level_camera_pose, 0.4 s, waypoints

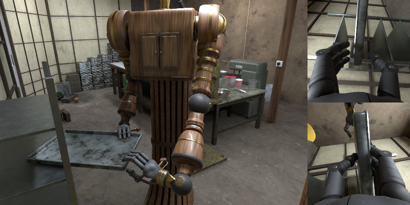R -170 520 936, 17 -15 -97, -2 -99 15, 0, tips 0 -9 144, 23 10 145, 0 7 145, -23 6 145. L -117 505 696, -86 -2 51, -2 100 0, 46, tips 0 33 145, 23 -31 146, 0 -31 146, -23 -31 146. Camera 1426, -1 33 95, 100 3 0
R458630484517485403498401515000t500500500i500500500m500500500r500500500 L471626424414498551498600500046t500500500i500500500m500500500r500500500

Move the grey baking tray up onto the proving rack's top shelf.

R458630484517482403498402518000t500530479i500489496m500487495r500486494 L461627429414498551499600501037t500495500i500505500m500505500r500505500
